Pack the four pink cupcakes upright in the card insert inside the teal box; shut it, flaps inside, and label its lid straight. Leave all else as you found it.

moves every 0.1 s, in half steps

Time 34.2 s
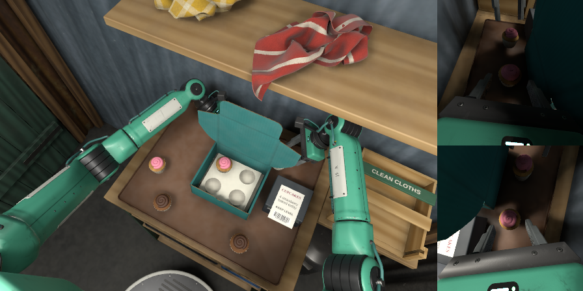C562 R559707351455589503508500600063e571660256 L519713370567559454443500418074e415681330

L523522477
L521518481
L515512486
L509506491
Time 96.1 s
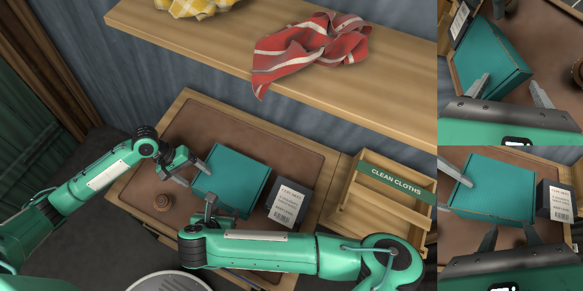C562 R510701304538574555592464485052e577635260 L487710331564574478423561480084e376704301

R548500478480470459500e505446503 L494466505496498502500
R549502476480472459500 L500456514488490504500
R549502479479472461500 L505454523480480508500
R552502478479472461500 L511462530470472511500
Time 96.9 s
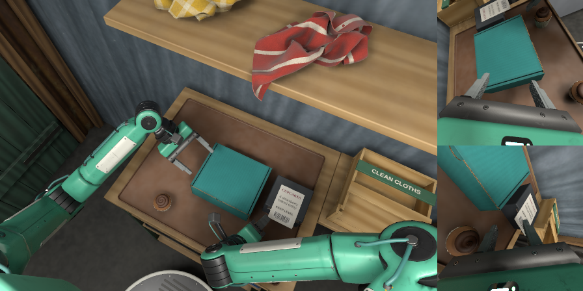C562 R534703295556561556549421538052e578614260 L490698341562573471431534436084e389701309

R557506479483476466500 L524492512464464513500
R540502485487484476500 L536490515465466512500
R523500489492490487500 L543490516467470511500
R511500495497496493500 L535492513477478508500
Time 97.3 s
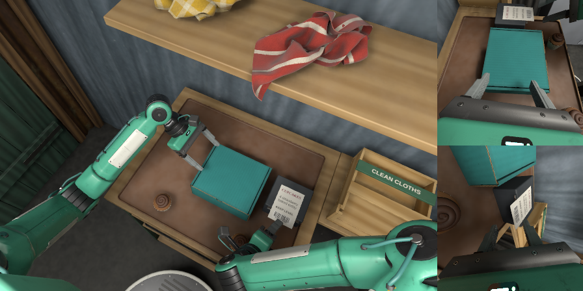C562 R543704291559556558527418551052e579609260 L497696344562571467448507415084e399701311

R502500497 L521496508487488505500
L510496503
L501496498500498500500
hold
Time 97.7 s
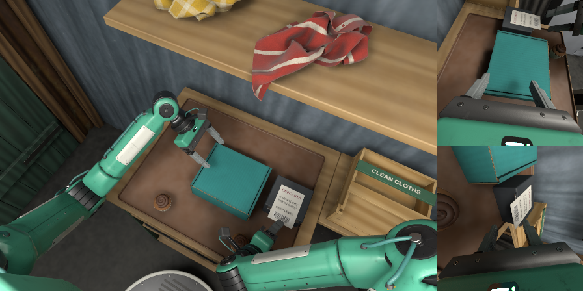C562 R544704291559555558526418551052e578610260 L501696345563570466453500412084e402700312

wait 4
L498498499
hold
hold
hold
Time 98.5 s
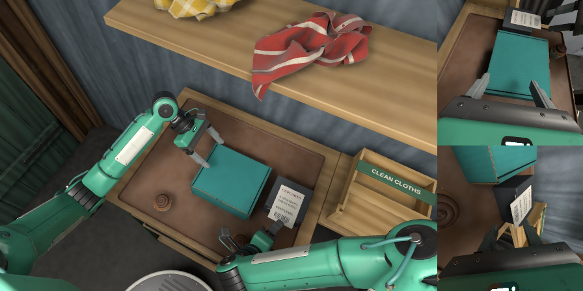C562 R544704291559555558526418551052e578610260 L500696345563570467453500412084e402700311

R502500504500500500484 L498498499500500500460
R506500512 L498498499500500500460
R512500521 L498498499500500500460
R513500526 L501498498500500500468
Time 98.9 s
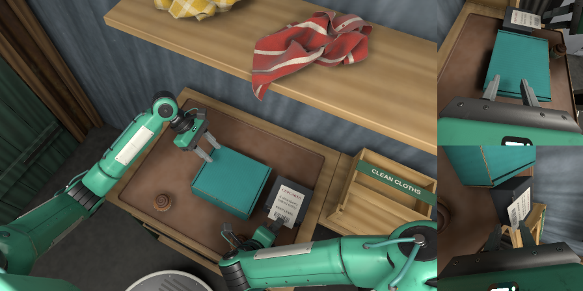C562 R545705295559555558526418551036e579609259 L500696346563570467453500412032e402700312

R513496526
R512492521 L500500497
R508490513e503482495
R504492508e498488499
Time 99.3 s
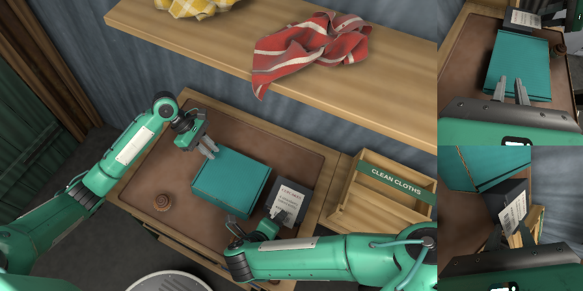C562 R548703300559555558526418551036e579606258 L500696346563570467453500412019e402701311

Re500494500
hold
R500498497
hold
R500498497500500500464
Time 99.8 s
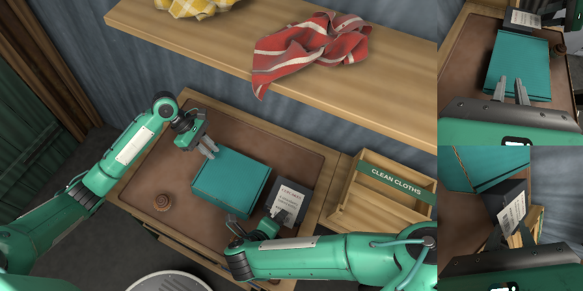C562 R548703300559555558526418551036e579605258 L500696346563570467453500412019e402701311

hold
hold
R503498507 L500498500
R503504507
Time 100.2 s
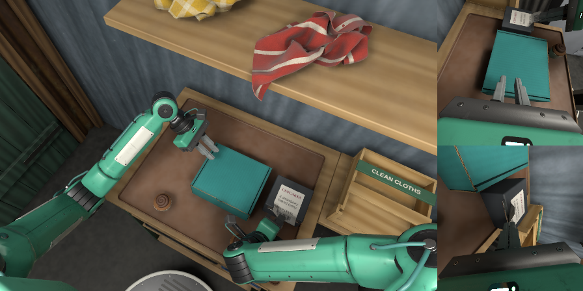C562 R548702299560555559526418550000e579605258 L500696345563570467453500412019e402700312

R503502507
R503498507
R504486508
R505474511
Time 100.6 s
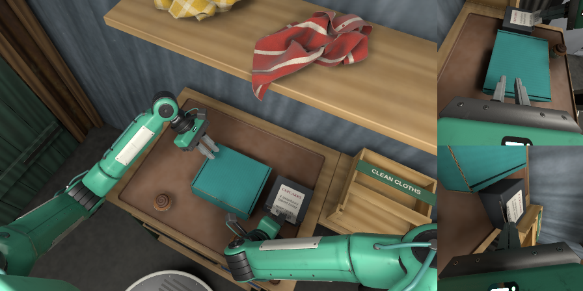C562 R548700300559555558526418551000e580603257 L500696346563570467453500412019e402700312

R506460512
R503450507e521472471
R501444506e529482462
R500444507e518474471
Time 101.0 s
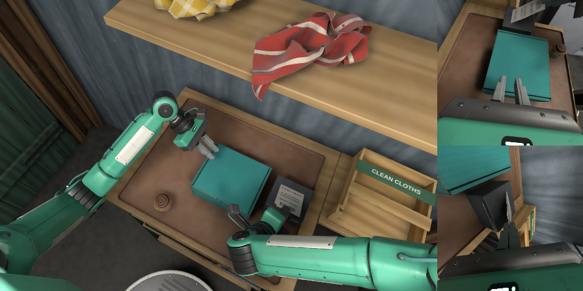C562 R549689303559556558527418551000e583598252 L500696346563570467453500412019e402701312

R490450515e500470490
R471460524e481476513
R450474533e465490536
R434486541e453504552
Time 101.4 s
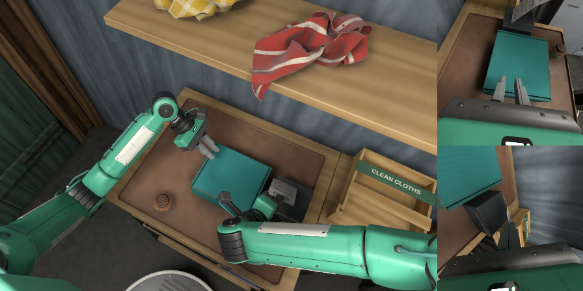C562 R541682309559556558526418551000e580593254 L500696346563570467453500412019e402701312

R424496549e440514563
R420500551e435518564
R417502551e436522560
R419502548e436522552
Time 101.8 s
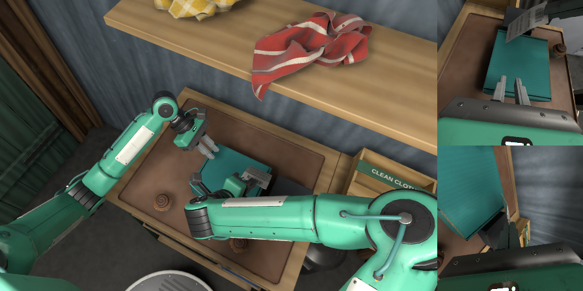C562 R524682320560556558527418551000e566596267 L500696346563570467453500412019e402701312

R426500546e433508546
R438500539e433500539
R454500526
R472500515
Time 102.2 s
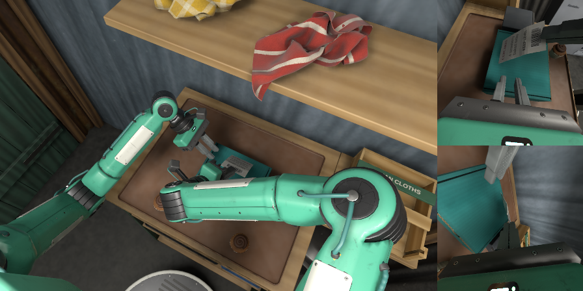C562 R511683328560556558526418551000e552597276 L500696346563570467453500412019e402700312

R489498505
R498498499
hold
hold
R500504497
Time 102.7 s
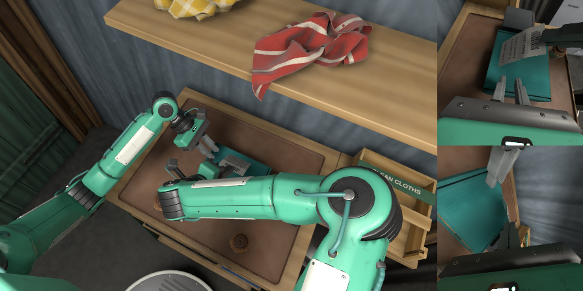C562 R510683329560556558526418551000e551598277 L500696346563570467453500412019e402700312

R499512494 L501500496
R497524490 L505502493
R495534487 L509502491
R494538484 L510504493
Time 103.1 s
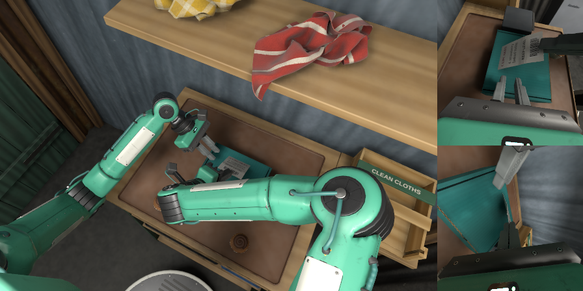C562 R509688328560556558526418551000e550602278 L501697345563570467453500412019e403701311

R491538481 L511504491
R491538481 L515504489
R493538483 L519504487
R495530487 L530504482
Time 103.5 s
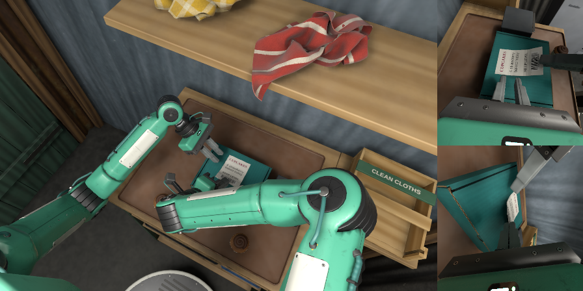C562 R507697324559555558526418551000e547609280 L504698343563570467453500412019e405701310

R496524488 L541506477500498500500
R499512492 L549508473
R499504494 L551510470
L540514475
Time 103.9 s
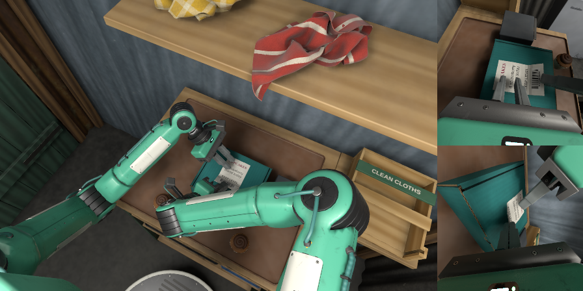C562 R507700323559555558526418551000e546611281 L514700338563570467453500411019e411702308

L526518484
L513516492
L506510495
L501508496
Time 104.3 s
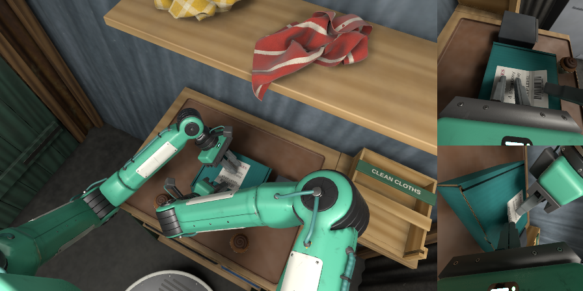C562 R507701323559555558527418551000e546612281 L518703336563570467454500411018e413703307

hold
hold
hold
R500496497500500500513
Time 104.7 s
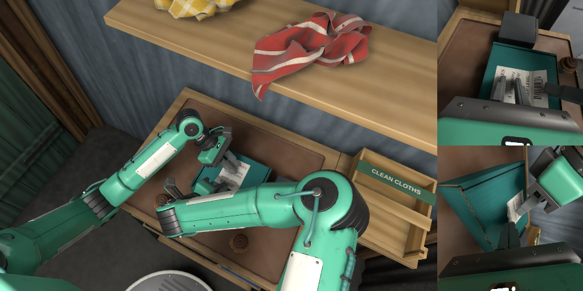C562 R507701323559556558527418551000e547612281 L518703336564570467454501411018e413703306

hold
hold
hold
hold
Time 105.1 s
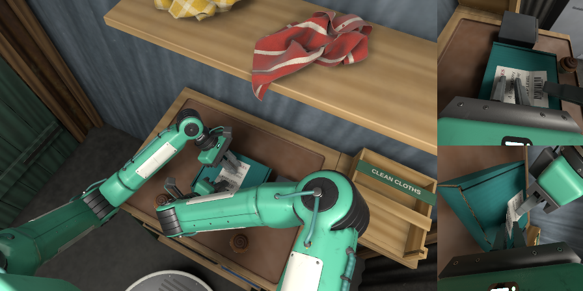C562 R507701323559556558527418551013e547612281 L518703336564570467454501411018e413703306

R497496493
R495496489 L501504496
R497494480 L501498496
R498490469 L500488493
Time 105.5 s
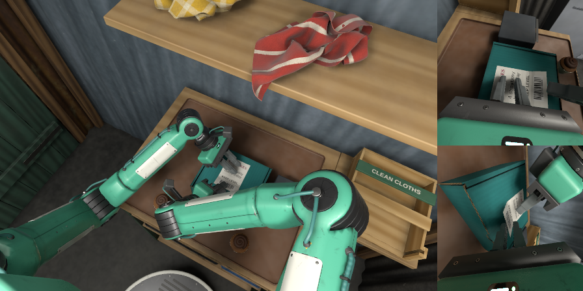C562 R506700321559556558527418551013e546612281 L518703336563570467454501411019e413703306

R501484454 L496480485
R505478437 L489480475
R511476429 L481486462
R514476432 L476494454
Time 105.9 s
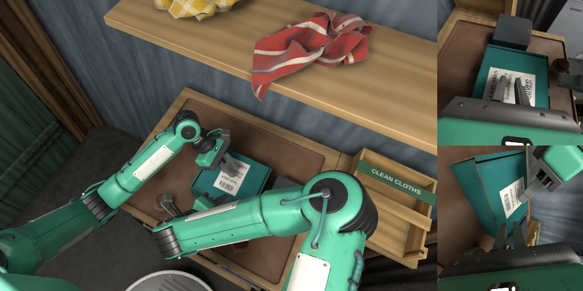C562 R507696309559556558527418551013e549609280 L515700331563570467454500411019e411704305

R514480446e510484493 L478502455
R510486465e506488495 L481508464
R504492481 L487512476
L495516489
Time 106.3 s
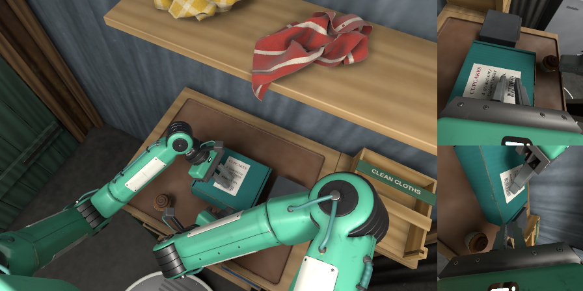C562 R509693301559556558527418551013e551607278 L511701324563570467454500411019e407708300

L500516497
L500512497
hold
L500506497
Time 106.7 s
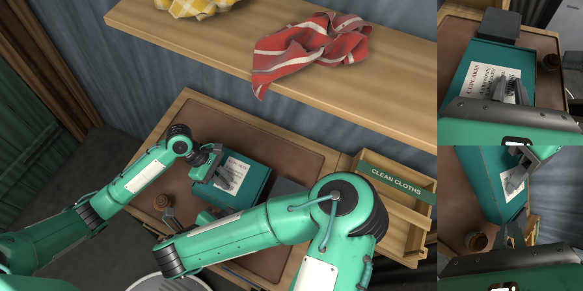C562 R509693301559556558527418551013e551607279 L511703323564570467454501411019e406708299

hold
hold
R505496496501500498540 L500494497500500503516
R510492493501500498540 L497480498
R515484489500500500540 L485460504500494500500
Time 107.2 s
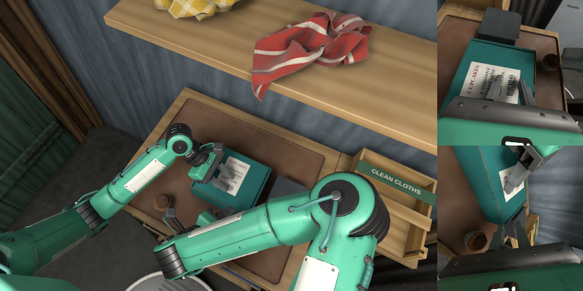C562 R510692300560555558526418551034e552607278 L511702323563570467454501411035e406708300

R520476485500500500526 L469450510500486500500
R527472482 L444450517500478500500
R529472479 L424454524500470500500
R528472481 L410460530500462500500
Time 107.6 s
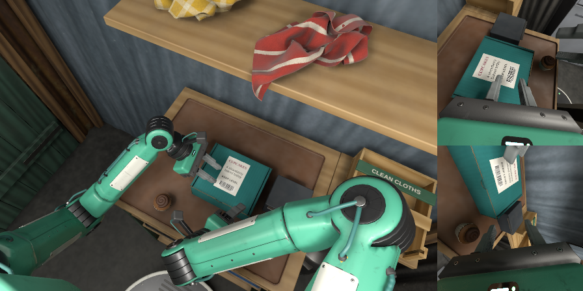C562 R516687297560555558526418551060e557601274 L499691328568570478469500405035e399708300

R523476485 L409466531500460500500
R518482488 L412468531500464500500
R512488494 L420472526500468500500
L442480520500476500500
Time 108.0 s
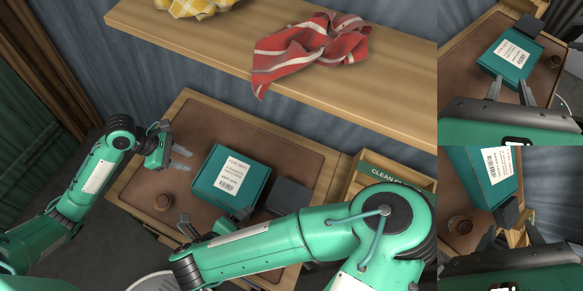C562 R520683295560555558526418551060e562597270 L480685335571570498496500400035e386709296

R502498497 L464486513500484500500
L482494504
L496498499
hold
hold
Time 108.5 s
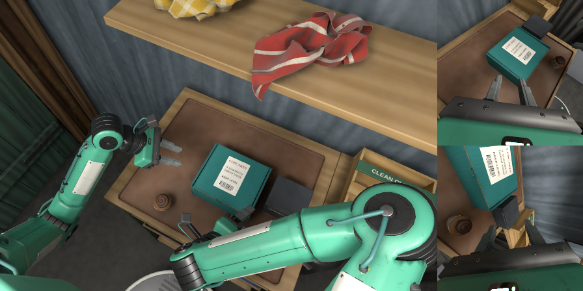C562 R520683295560555558526418551060e562597270 L475683337571570502503500400035e383709295

hold
hold
L502498497
hold
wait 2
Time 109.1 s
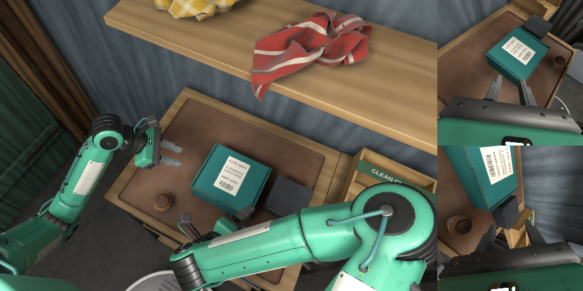C562 R520683295560555558526418551060e562597270 L475683337571570502503500400035e383709295

hold
hold
hold
hold
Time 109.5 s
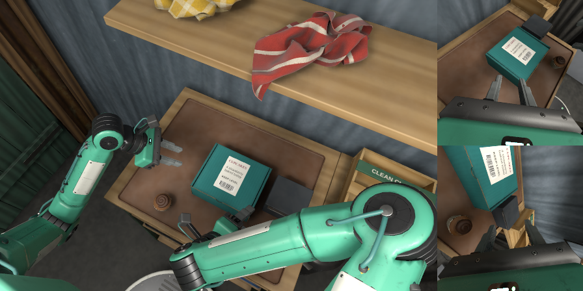C562 R520683295560555558526418551060e562597270 L475683337571570502503500400035e383709295

hold
hold
hold
hold
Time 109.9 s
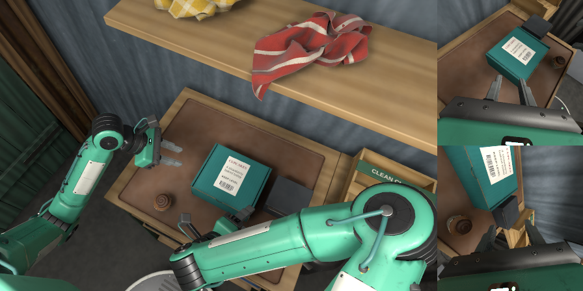C562 R520683295560555558526418551060e562597270 L475683337571570502503500400035e383709295

done
